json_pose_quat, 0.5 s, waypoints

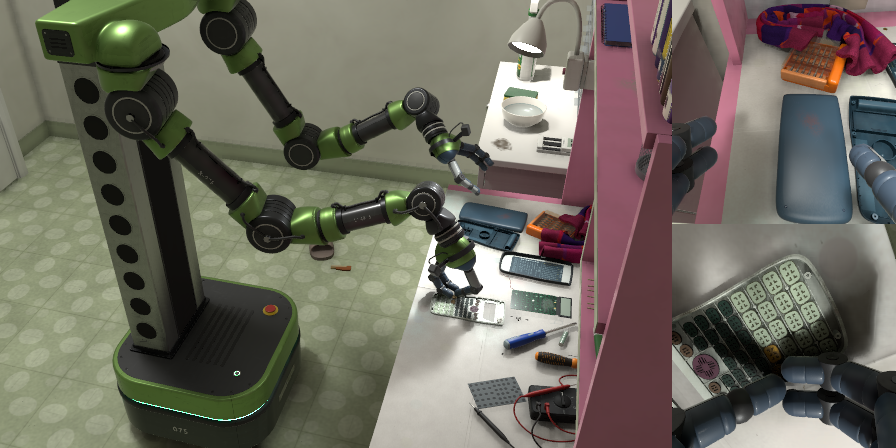R 737 -166 7, 7 -3 -100, -92 38 -8, 0, tips 0 -8 129, 12 7 131, -12 6 130. L 739 194 97, 79 -2 -61, -11 -99 -10, 94, tips 0 56 146, 12 -55 147, -12 -55 147. Camera 843 -1366 1064, -24 77 -59, 96 28 -3
{"right": {"position": [0.737, -0.166, 0.007], "rotation": [0.022, -0.556, 0.830, -0.032], "gripper": 0.000, "thumb": [0.000, -0.008, 0.129], "index": [0.012, 0.007, 0.131], "middle": [-0.012, 0.006, 0.130]}, "left": {"position": [0.739, 0.194, 0.097], "rotation": [0.022, -0.894, 0.070, -0.441], "gripper": 0.094, "thumb": [0.000, 0.056, 0.146], "index": [0.012, -0.055, 0.147], "middle": [-0.012, -0.055, 0.147]}}

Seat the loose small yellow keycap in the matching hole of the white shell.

{"right": {"position": [0.737, -0.166, 0.005], "rotation": [0.021, -0.556, 0.830, -0.031], "gripper": 0.005, "thumb": [0.000, -0.012, 0.129], "index": [0.012, 0.012, 0.131], "middle": [-0.012, 0.010, 0.130]}, "left": {"gripper": 0.093, "index": [0.012, -0.055, 0.146], "middle": [-0.012, -0.055, 0.146]}}
